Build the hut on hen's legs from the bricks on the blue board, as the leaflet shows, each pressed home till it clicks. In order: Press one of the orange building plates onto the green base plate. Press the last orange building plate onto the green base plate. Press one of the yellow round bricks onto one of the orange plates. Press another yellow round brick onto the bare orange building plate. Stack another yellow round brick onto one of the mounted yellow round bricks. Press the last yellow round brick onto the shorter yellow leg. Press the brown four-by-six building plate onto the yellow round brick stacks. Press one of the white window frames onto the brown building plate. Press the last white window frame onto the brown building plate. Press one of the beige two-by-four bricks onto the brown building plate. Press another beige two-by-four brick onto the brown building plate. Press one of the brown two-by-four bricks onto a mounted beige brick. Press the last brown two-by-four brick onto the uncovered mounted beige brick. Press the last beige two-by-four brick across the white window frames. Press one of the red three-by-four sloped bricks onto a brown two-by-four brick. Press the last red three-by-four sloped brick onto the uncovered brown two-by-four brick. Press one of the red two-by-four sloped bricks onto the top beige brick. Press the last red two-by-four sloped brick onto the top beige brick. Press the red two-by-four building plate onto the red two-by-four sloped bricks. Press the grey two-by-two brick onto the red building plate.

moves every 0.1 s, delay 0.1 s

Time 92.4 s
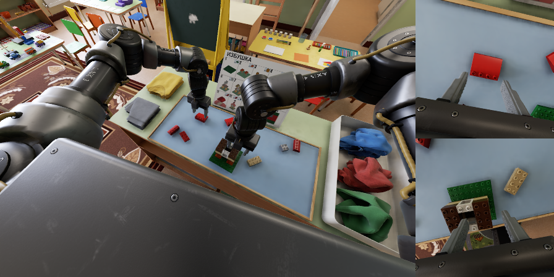C561 R530640310500600500589500454062e584543303 L488657372500600500587500451063e437560348

R536504494500465500500e531496489
R539517493500462500500e535505488
R538528494500462500500e533516489
R531537494500468500500e525525492
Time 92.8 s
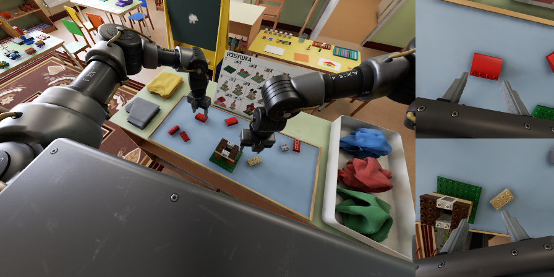C561 R544641308500600500600500499062e595541299 L488657372500600500587500451063e437560348

R525538495500475500500
R514528496500485499500
R506515498500493499500
R500505499
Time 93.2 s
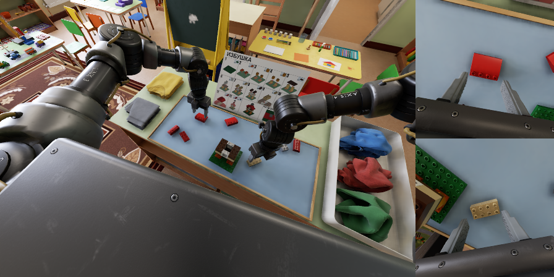C561 R555656306500600500594500535062e603551296 L488657372500600500587500451063e437560348

hold
hold
R498511499
R497521500
